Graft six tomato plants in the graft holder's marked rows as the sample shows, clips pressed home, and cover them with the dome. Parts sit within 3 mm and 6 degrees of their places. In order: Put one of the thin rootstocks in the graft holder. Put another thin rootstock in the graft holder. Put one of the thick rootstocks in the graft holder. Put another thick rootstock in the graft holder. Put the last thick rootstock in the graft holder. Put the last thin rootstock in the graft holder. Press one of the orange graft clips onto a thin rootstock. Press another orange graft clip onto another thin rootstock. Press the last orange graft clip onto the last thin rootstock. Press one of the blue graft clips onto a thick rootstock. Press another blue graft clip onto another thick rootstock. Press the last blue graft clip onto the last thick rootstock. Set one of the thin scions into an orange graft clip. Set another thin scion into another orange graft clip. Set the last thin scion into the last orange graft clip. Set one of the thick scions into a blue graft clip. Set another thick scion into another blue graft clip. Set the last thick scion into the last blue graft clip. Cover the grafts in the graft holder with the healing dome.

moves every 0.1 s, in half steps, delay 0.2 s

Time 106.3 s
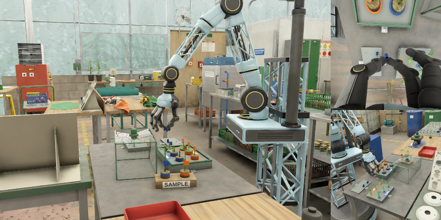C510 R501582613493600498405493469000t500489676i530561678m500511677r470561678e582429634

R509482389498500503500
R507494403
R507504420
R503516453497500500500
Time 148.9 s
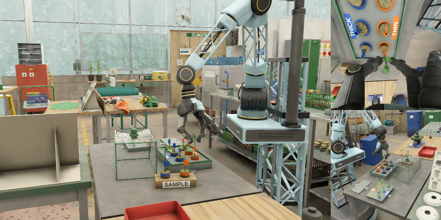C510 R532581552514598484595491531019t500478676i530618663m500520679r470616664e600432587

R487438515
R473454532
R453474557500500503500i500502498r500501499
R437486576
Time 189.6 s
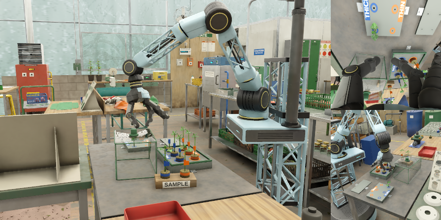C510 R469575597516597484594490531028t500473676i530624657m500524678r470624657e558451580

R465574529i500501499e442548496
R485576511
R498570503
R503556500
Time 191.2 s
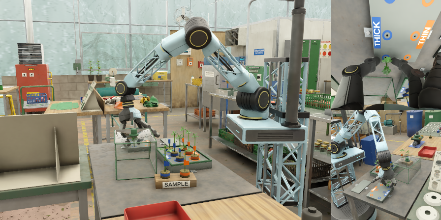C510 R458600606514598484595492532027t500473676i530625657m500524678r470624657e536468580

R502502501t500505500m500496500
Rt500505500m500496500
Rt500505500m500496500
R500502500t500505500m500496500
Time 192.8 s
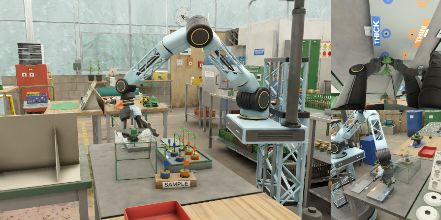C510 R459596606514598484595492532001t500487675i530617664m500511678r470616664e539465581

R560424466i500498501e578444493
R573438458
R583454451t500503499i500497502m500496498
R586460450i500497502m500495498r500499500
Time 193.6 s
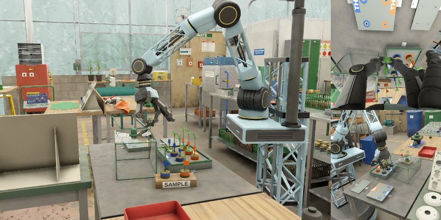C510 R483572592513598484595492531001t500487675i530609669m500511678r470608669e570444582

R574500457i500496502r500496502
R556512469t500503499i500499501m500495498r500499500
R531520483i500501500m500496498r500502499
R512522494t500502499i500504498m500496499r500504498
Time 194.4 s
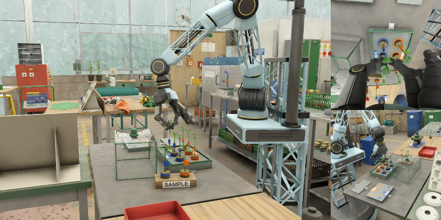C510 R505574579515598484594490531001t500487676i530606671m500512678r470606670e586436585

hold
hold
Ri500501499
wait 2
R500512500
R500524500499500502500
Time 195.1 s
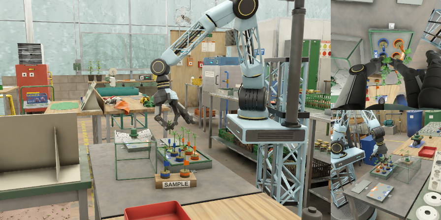C510 R505574579515598484595491531001t500487676i530610668m500511678r470610668e586436585

R500528500e489512480
R500524500e489512480
R500520500e489510485
R500518500e490506493
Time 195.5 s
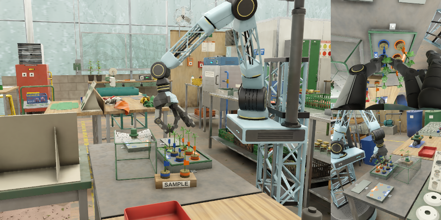C510 R505578579514598484595491531001t500487676i530610668m500511678r470610668e584438583

R500514503
R502510501
R500506500
R500504500
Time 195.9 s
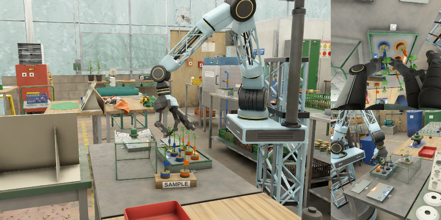C510 R505582579514598484595491531001t500487676i530610668m500511678r470610668e582439581

hold
R500502500
hold
hold
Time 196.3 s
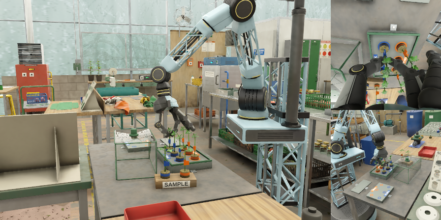C510 R505582579514598484595491531001t500487676i530610668m500511678r470610668e582440581

hold
R500502500t500501500m500498499
Rt500501500m500499500
Rt500499500m500501500
Rm500501500
R500502500t500498500m500501500
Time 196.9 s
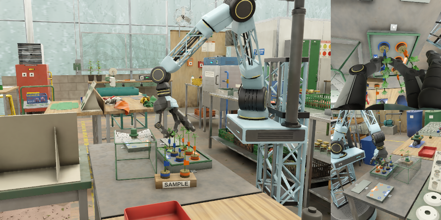C510 R505583579514598484595491531001t500487676i530610668m500512678r470610668e582440580

Rt500498500m500502500
Rt500495500i500501499m500505500r500501499
R499496502t500492500i500507495m500508500r500508495
R499484502t500489500i500510493m500510500r500511492
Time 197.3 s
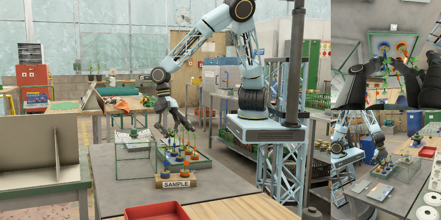C510 R505583579514598484595491531005t500485676i530610668m500514678r470610668e581440580

R500466500t500488500m500511500r500510492
R501440498t500488500i500507495m500511500
R498420496502498501500t500490500i500505496m500509500r500505496
R486418485503488502500i500504497
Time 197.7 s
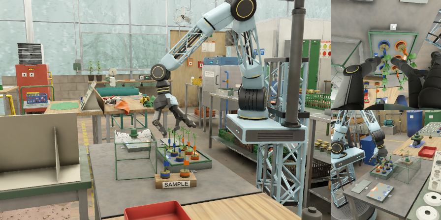C510 R505578579514598484595491531029t500473676i530619661m500525678r470618663e583439582

R469428471506478502500r500505496
R451448451508470503500r500504496
R437464436508466506500
R430478426508464506500
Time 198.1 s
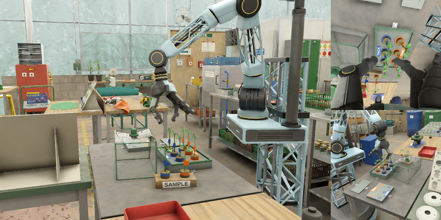C510 R501563575514598488591492540043t500466676i530625657m500532678r470623659e590435587

R425486423507464507500
R421492420507466507500
R423494422504466508500
R426500424503466510500
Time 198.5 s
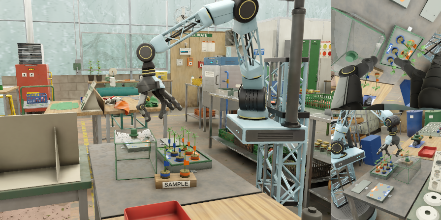C510 R486558561512599497579493561044t500465676i530625657m500532678r470624657e584441577

R432504433503466510500e468542455
R446508445503468510500
R458512456501472508500
R476516476500482507500
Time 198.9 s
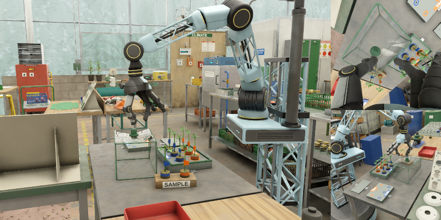C510 R472558546507600503562494578044t500465676i530625657m500532678r470625657e575450566

R490516493
R500512500
R502506501
hold
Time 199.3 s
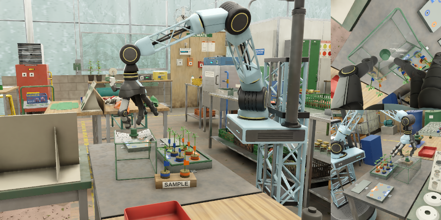C510 R467561542503600504553495585044t500465676i530625657m500532678r470625657e572454563

hold
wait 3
R498508499t500504500m500496500
R497518500t500502499m500496499r500500501
R497526500t500506499i500498502m500491498r500496504
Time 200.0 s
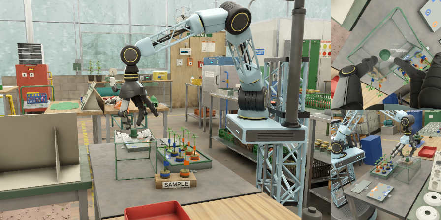C510 R467562542502600504553496584044t500465676i530625657m500532678r470625657e572454563

R500528500t500503500i500500499m500498500r500499500
R502522501t500503499i500499500m500496499r500499500
R502516501t500500501i500502498m500502501r500503497
R499506502i500505496
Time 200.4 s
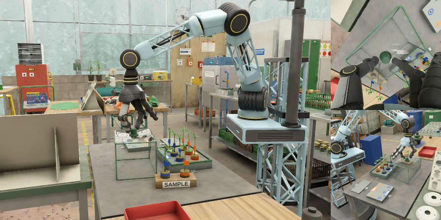C510 R467566541503600504553496584033t500470675i530623658m500526677r470622659e571456561

Ri500505496r500505496
Rr500505496
hold
Rt500503500m500498500r500501499
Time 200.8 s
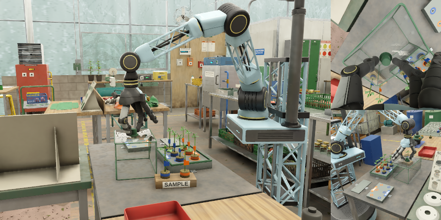C510 R467568541503600504553496584034t500469676i530624658m500527678r470622660e570456561

R500502500t500506500m500495500
hold
Rt500506500m500495500
Rt500506500m500495500
Rt500506500m500499500
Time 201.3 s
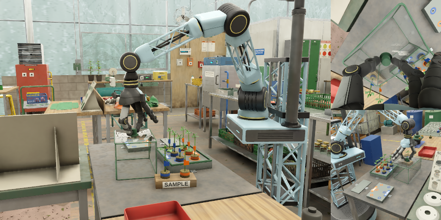C510 R467568541502600504553496584027t500474676i530623658m500524678r470623659e570456561

Rt500503499m500496499
Rt500506497i500498501m500489496r500499501
R500502503t500510496i500494505m500481493r500494505
Rt500511496i500492507r500491507
Rt500512495i500493505m500482493r500491507
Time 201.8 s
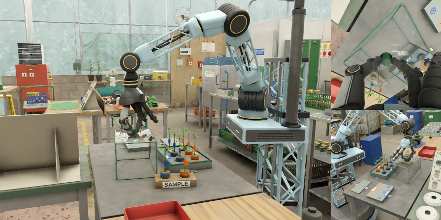C510 R467568541503600504553496584021t500478676i530622659m500522678r470623659e570456561

R500500500i500494504r500492506
R500498500i500495503r500492505
R500484500t500511496i500493504r500493505
R500466500i500493504r500494504
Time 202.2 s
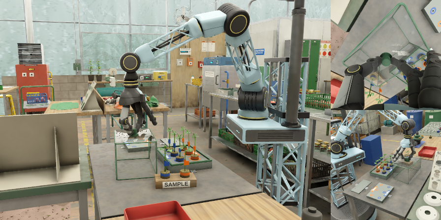C510 R467569542502600504554496584019t500478676i530611668m500521678r470613667e570456561

R502436501i500493504r500495503
R506412502i500493503r500499500
R513396506500498500500i500495503r500500499
R522396510i500495502r500498501
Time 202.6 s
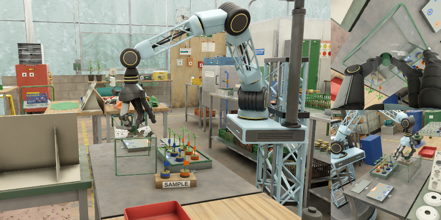C510 R467562542503600504554496584019t500478676i530603672m500521678r470604672e571454563

R536400515500496500500i500495502r500495503
R550406523
R567420530501496498500
R578434535501496498500
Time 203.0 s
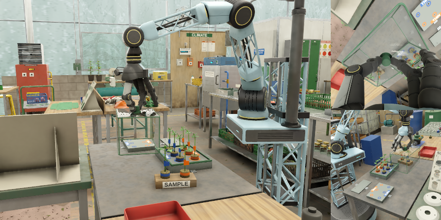C510 R471542543502600504552496585019t500478676i530596676m500521678r470602673e579446570

R587452539501494498500e573450570
R592462543501494498500
R594474544501494498500
R593482541
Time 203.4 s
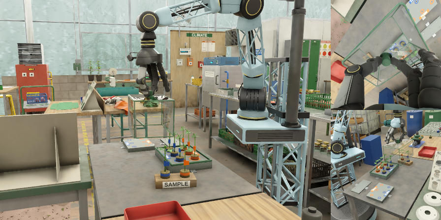C510 R486528550502600504550496587019t500478676i530594676m500521678r470599675e592436584

R591488541501496498500
R587492539501494498500
R576500534501492498500
R564506528501492498500
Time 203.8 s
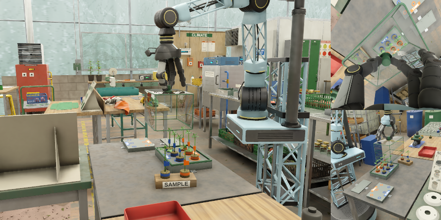C510 R505524559501600504547496588019t500478676i530594676m500521678r470599675e605427605

R542514517
R519518508
R504516501
hold
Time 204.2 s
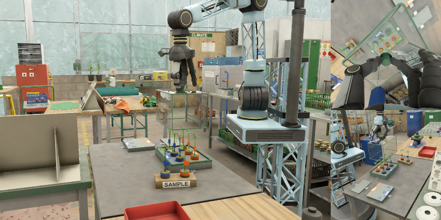C510 R518525565501600504542496590019t500478676i530594676m500521678r470599675e609424625

R500502500
hold
hold
hold
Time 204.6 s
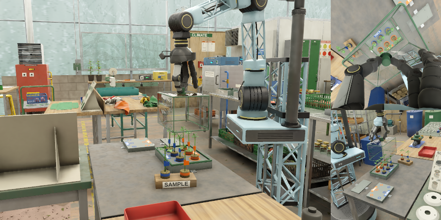C510 R518527565502600504543495590019t500478676i530594676m500521678r470599675e609424624

hold
R502510501
R503522502
R502542501
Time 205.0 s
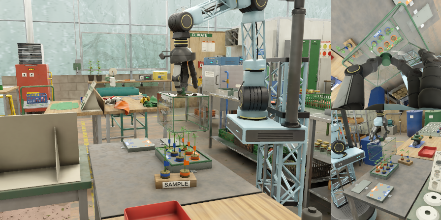C510 R518527565502600504543495590019t500478676i530594676m500521678r470599675e608424624

R500558500
R500574500
R500578500
R502578501e493506447
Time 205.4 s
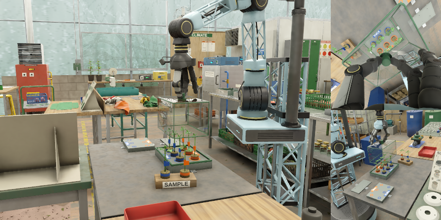C510 R519535565502600504542495590019t500478676i530594676m500521678r470599675e608424620

R502572501e495508448
R502554501
R499534502
R500520500
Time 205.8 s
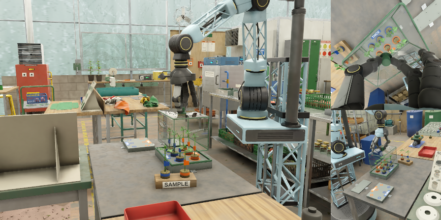C510 R519551565502600505542495590019t500478676i530594676m500521678r470599675e607426609

R501512498
R500506500
hold
hold
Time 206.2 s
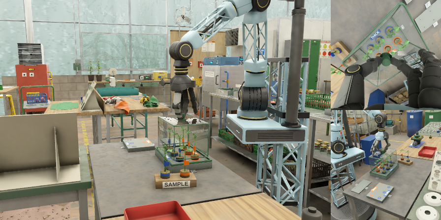C510 R519557565502600504542495590019t500478676i530594676m500521678r470599675e606427605

hold
hold
hold
hold
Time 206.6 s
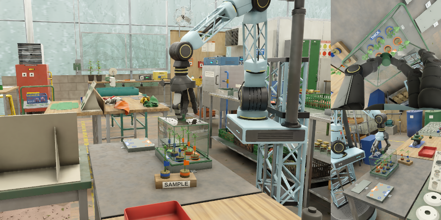C510 R519557565502600504543495590019t500478676i530594676m500521678r470599675e606427605

R502504501
R502508501
R502512501
R500514500
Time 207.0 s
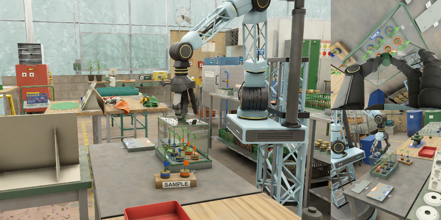C510 R519558565502600504543495590019t500478676i530594676m500521678r470599675e606427605

R500512500
R500510500
hold
R502502501
